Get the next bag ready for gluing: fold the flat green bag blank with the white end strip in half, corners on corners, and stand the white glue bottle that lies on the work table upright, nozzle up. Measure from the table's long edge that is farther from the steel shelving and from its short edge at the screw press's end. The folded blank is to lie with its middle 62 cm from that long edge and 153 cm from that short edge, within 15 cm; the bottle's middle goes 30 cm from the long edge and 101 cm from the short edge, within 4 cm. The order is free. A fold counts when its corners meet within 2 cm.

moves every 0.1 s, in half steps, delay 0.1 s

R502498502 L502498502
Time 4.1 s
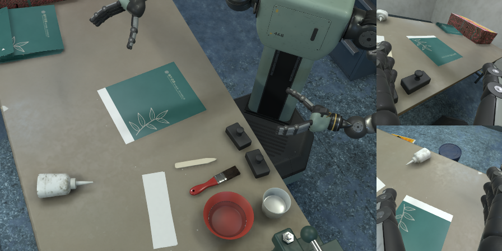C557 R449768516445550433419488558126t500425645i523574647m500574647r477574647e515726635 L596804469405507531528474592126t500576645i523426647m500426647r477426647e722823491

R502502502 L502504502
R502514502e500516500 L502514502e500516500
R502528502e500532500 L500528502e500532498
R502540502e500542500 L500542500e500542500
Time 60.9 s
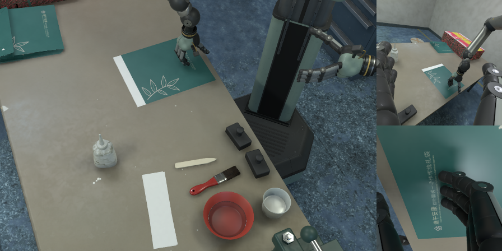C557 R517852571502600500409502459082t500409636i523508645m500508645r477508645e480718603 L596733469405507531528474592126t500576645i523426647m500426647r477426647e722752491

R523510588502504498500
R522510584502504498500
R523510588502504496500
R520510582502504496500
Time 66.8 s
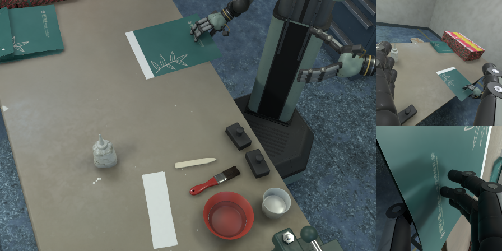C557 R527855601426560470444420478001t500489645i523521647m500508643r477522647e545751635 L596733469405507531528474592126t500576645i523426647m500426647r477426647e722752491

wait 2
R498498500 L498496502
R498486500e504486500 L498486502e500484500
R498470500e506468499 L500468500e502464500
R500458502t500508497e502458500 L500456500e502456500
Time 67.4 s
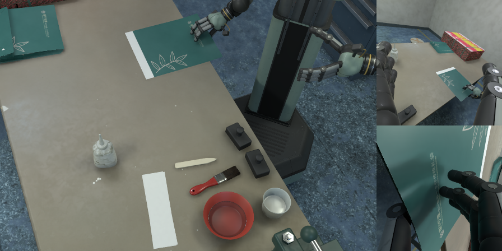C557 R527852600426560470444420478000t500489645i523521647m500507643r477522647e545747635 L596729469405507531528474592126t500576645i523426647m500426647r477426647e722748491

R500452502e498456502 L500452500e500458498
R500452500t500506498e498456502 L500454502e500458498
R500464500t500505498e504464498 L500464502e500460502
R500482500e505478495 L498480500e500474504
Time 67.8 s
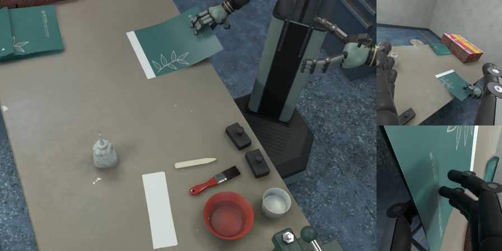C557 R527843601426560471444420478000t500489645i523521647m500507643r477522647e545738636 L596720469405507531528474592126t500576645i523426647m500426647r477426647e722739491

Re503494496
hold
hold
L500498502
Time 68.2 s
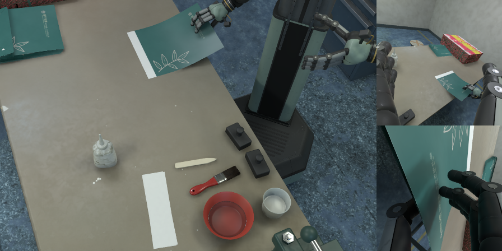C557 R527842600426560470444420478000t500489645i523521647m500507643r477522647e545737635 L596719469405507531528474592126t500576645i523426647m500426647r477426647e722737491

Rt500503499m500496500
Rt500507498m500491496
hold
Rt500507497m500491495
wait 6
R481496474505500489500e469480512
R461492442510498479500e427464513
R448490422513496470500e393460497
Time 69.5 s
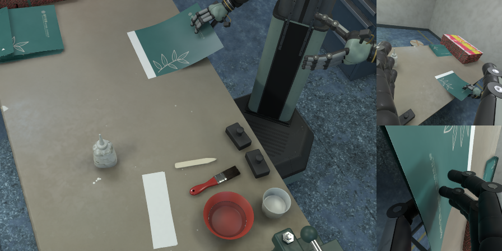C557 R524841597429565472440424476000t500489645i523521647m500507644r477522647e538733637 L597719469405507531528474592126t500576645i523426647m500426647r477426647e722738491

R446490416514496466500e374460475
R445488410514496468500e373458463
R449488411513496472500e388460455
R455488409509494477500
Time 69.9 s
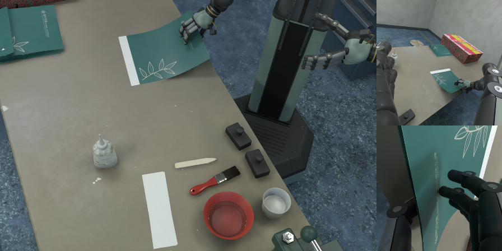C557 R513840579447582478425443467000t500489645i523521647m500507643r477522647e512725630 L596719469405507531528474592126t500576645i523426647m500426647r477426647e722737491

R459486410508494479500
R461484410508492483500
R463484408507492487500
R465486408505492489500
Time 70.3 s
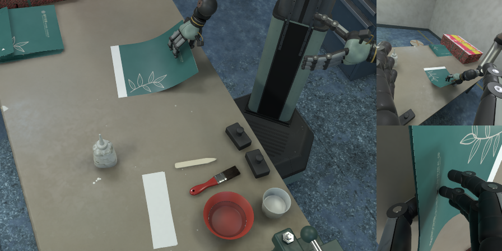C557 R504837559459589481420455460000t500489645i523521647m500507643r477522647e498719621 L596719469405507531528474592126t500576645i523426647m500426647r477426647e722737491

R467484409505492489500
R467478411505490489500
R468472415507490489500
R466460419507490489500e488522463
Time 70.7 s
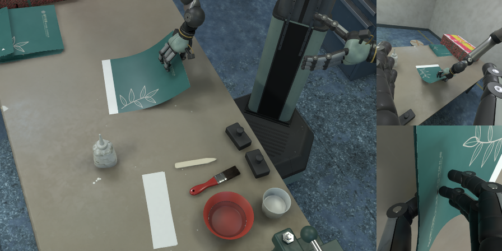C557 R496834538467593481420462453000t500489645i523521647m500507643r477522647e495722614 L596719469405507531528474592126t500576645i523426647m500426647r477426647e722737491

R467446427507488489500e485518459
R470432435507488491500e483514458
R473424445507488491500e480508452
R476420452507484491500
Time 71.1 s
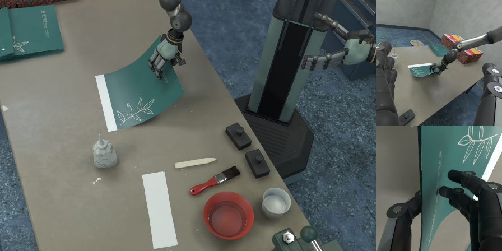C557 R488819521475595483422470444000t500489645i523521647m500507643r477522647e490724605 L596719469405507531528474592126t500576645i523426647m500426647r477426647e722737491

R478416454507480491500
R483414458505474493500e461468446
R488414463505468495500e450438452
R492418471506464497500e451424458
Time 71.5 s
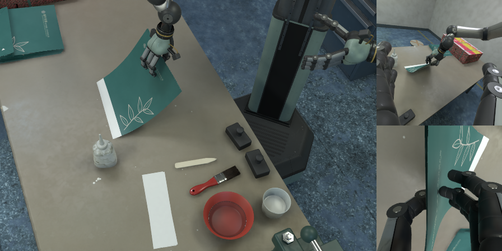C557 R484803512482597483431475432000t500489645i523521647m500507643r477522647e482716595 L596719469405507531528474592126t500576645i523426647m500426647r477426647e722737491

R495424476504462498500e464430470
R495426478503462496500e473438477
R497430478503464496500e479448478
R498440482502470498500e486462482
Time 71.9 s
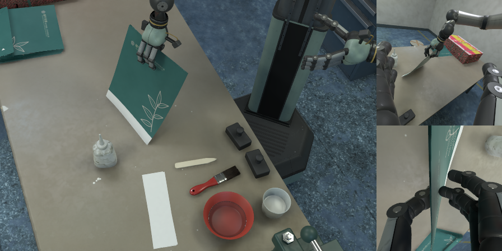C557 R482786506489598481453478414000t500489645i523521647m500507643r477522647e475702589 L596719469405507531528474592126t500576645i523426647m500426647r477426647e722737491

R498454486502478500500e490476487
R499474494502488500500
hold
hold
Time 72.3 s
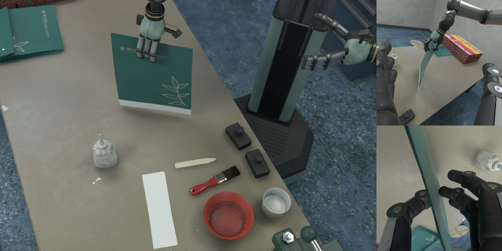C557 R481778503492598481465480408000t500489645i523521647m500507643r477522647e474698587 L596719469405507531528474592126t500576645i523426647m500426647r477426647e722737491

hold
hold
hold
R504498502
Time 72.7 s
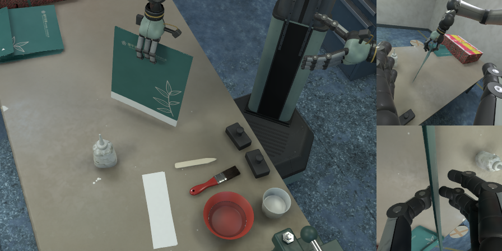C557 R481778503492598481465480408000t500489645i523521647m500507643r477522647e474698587 L596719469405507531528474592126t500576645i523426647m500426647r477426647e722737491

R504496502
R504496502
hold
hold
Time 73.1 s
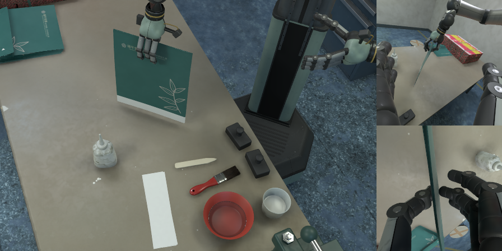C557 R482778503492598481465480408000t500489645i523521647m500507643r477522647e474698587 L596719469405507531528474592126t500576645i523426647m500426647r477426647e722737491

hold
hold
hold
hold
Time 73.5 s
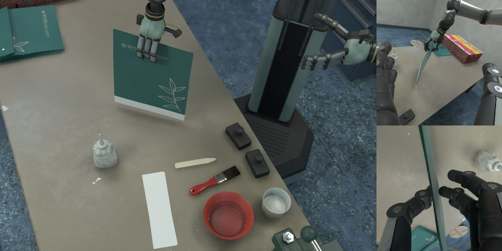C557 R482778503492598481465480408000t500489645i523521647m500507643r477522647e474698587 L596719469405507531528474592126t500576645i523426647m500426647r477426647e722737491

hold
hold
hold
hold
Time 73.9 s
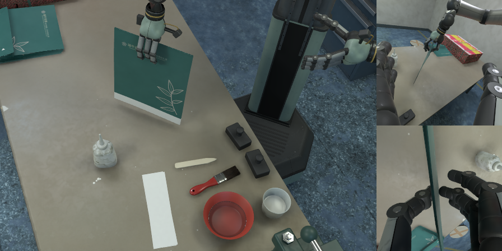C557 R482778503492598481465480408000t500489645i523521647m500507643r477522647e474698587 L596719469405507531528474592126t500576645i523426647m500426647r477426647e722737491

hold
hold
hold
hold
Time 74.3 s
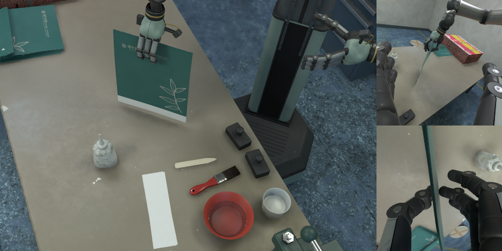C557 R482778503492598481465480408000t500489645i523521647m500507643r477522647e474698587 L596719469405507531528474592126t500576645i523426647m500426647r477426647e722737491

hold
hold
hold
hold
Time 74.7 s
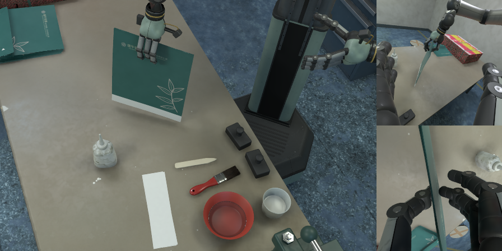C557 R482778503492598481465480408000t500489645i523521647m500507643r477522647e474698587 L596719469405507531528474592126t500576645i523426647m500426647r477426647e722737491

hold
hold
hold
hold
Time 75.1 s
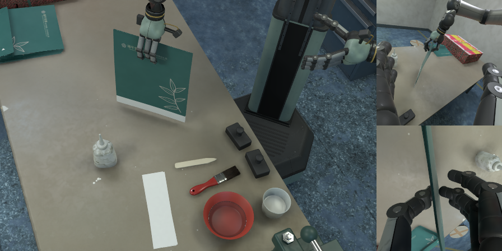C557 R482778503492598481465480408000t500489645i523521647m500507643r477522647e474698587 L596719469405507531528474592126t500576645i523426647m500426647r477426647e722737491

hold
hold
hold
hold
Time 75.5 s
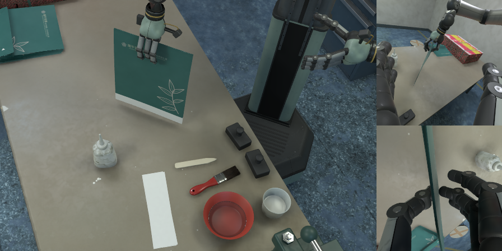C557 R482778503492598481465480408000t500489645i523521647m500507643r477522647e474698587 L596719469405507531528474592126t500576645i523426647m500426647r477426647e722737491

hold
hold
hold
hold
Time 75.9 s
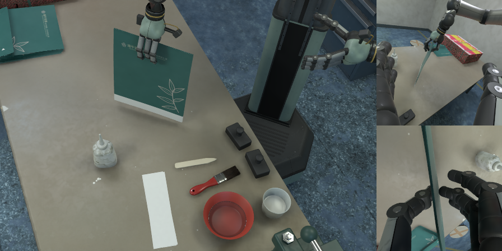C557 R482778503492598481465480408000t500489645i523521647m500507643r477522647e474698587 L596719469405507531528474592126t500576645i523426647m500426647r477426647e722737491

hold
R502498504498486500500
R503498506498474498500e495466513
R501498508498468498500
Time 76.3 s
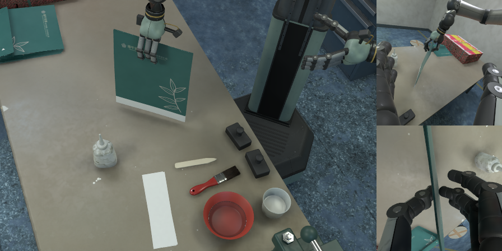C557 R482778503494598480472479406000t500489645i523521647m500507643r477522647e473695589 L596719469405507531528473592126t500576645i523426647m500426647r477426647e722738491

R501496508498466498500
R503498508498464498500
R501498506498464498500
R501498508498464498500
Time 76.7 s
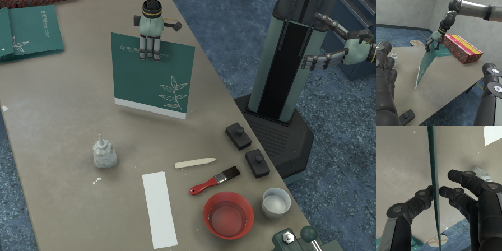C557 R482778505501598478497478403000t500489645i523521647m500507643r477522647e473689591 L596719469405507531528474592126t500576645i523426647m500426647r477426647e722738491

R501498508498462498500
R503498508498462498500
R503498508498464498500
R501498508498464498500
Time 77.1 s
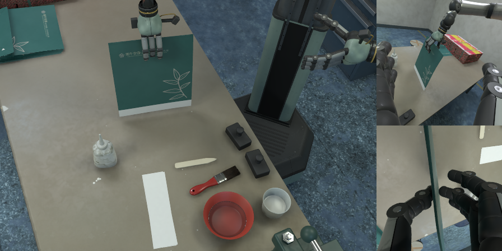C557 R482778506509597477527476407000t500489645i523521647m500507643r477522647e473686593 L596719469405507531528474592126t500576645i523426647m500426647r477426647e722738491

R501498508498464498500
R503498506498464498500
R503498506498464500500
R503498506498464500500
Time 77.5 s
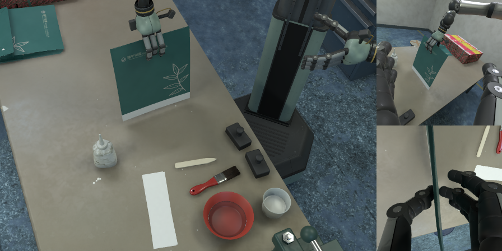C557 R482778507515597479548474416000t500489645i523521647m500507643r477522647e473686593 L596719469405507531528474592126t500576645i523426647m500426647r477426647e722738491

R501498508498464498500
R503498508498462498500
R503498506498464498500
R503498506498464498500
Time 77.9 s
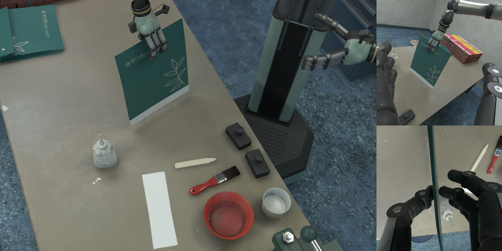C557 R482778508523596483572472436000t500489645i523521647m500507643r477522647e473689591 L596719469405507531528474592126t500576645i523426647m500426647r477426647e722738491

R501498508498464500500
R503498508498464500500
R503500508498464498500
R503500506498464498500e497514478
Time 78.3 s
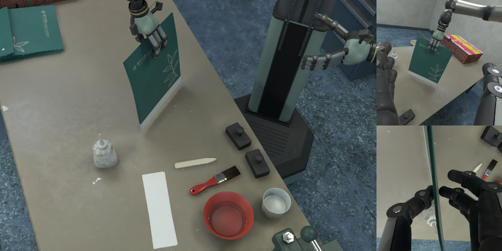C557 R482779509527596487585470456000t500489645i523521647m500507643r477522647e473693589 L596719469405507531528474592126t500576645i523426647m500426647r477426647e722738491

R507504505500468498500
R516520500497480492500e500514486
R528540497496492484500e500518486
R528546495493498479500e503526490
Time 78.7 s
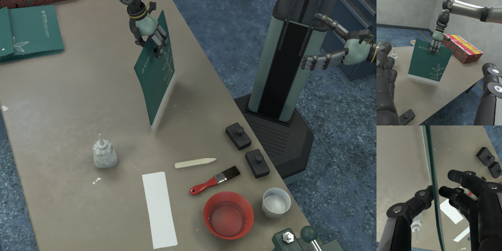C557 R485782509533594491590465474000t500489645i523521647m500507643r477522647e473696585 L596719469405507531528474592126t500576645i523426647m500426647r477426647e722737491

R526546495491500473500
R520542496490502467500
R512536499490502465500
R510534501490500465500e506536469
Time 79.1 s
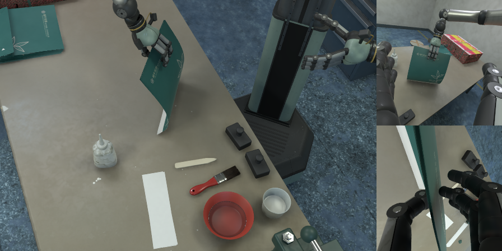C557 R490792508553583485580445477000t500489645i523521647m500507643r477522647e474703583 L596719469405507531528474592126t500576645i523426647m500426647r477426647e722738491

R510536501490500465500e507534459
R504536500490500463500e509538437
R502534502490500465500e511538420
R500524500493502475500e511528426
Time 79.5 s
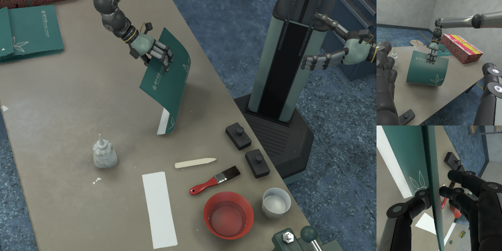C557 R491800508574564480562423483000t500489645i523521647m500507643r477522647e476711570 L596719469405507531528474592126t500576645i523426647m500426647r477426647e722737491

R502518502496502484500e511522436
R504514503496500486500e514518436
R506514503496500486500e517516427
R502512502497500488500
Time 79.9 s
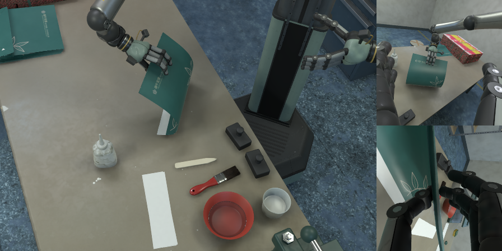C557 R491804508583551477549414486000t500489645i523521647m500507643r477522647e479715556 L596719469405507531528474592126t500576645i523426647m500426647r477426647e722738491

R498514498494500487500
R498518500494502485500
R500512504496500486500
R503506508
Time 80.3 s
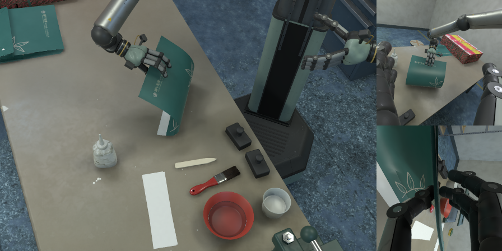C557 R490807507588542475540409489000t500489645i523521647m500507643r477522647e483718545 L596719468405507531528473592126t500576645i523426647m500426647r477426647e722737491

hold
hold
hold
hold
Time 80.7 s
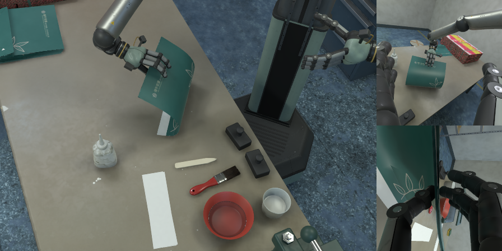C557 R490807508588541475540409489000t500489645i523521647m500507643r477522647e483719545 L596719469405507531528474592126t500576645i523426647m500426647r477426647e722737491

hold
L502500502
L502504502
R502496502e494502501 L502510502e498512498
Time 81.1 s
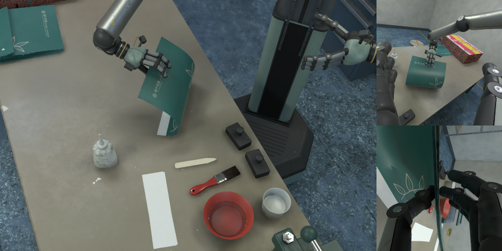C557 R491807508588541475540409489000t500489645i523521647m500507643r477522647e483719545 L596720469405507531528474592126t500576645i523426647m500426647r477426647e722738491

Re490504503 L504516503e498522496
Re487506508 L504522502e498526496
Re487506510 L502526502e498528496
R504494502e485508512 L502530502e498532496
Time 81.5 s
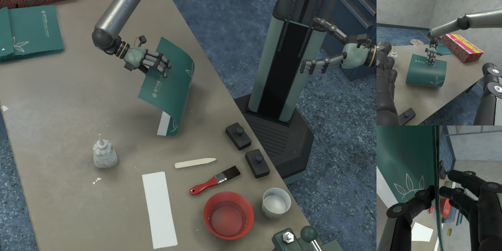C557 R490807508588541475540409489000t500489645i523521647m500507643r477522647e481720547 L596725469405507531528473592126t500576645i523426647m500426647r477426647e722743491

Re486512514 L502534502e498536496
Re486514514 L502536502e498538496
Re488516516 L502538502e498540498
Re486514522 L502540502e500540500
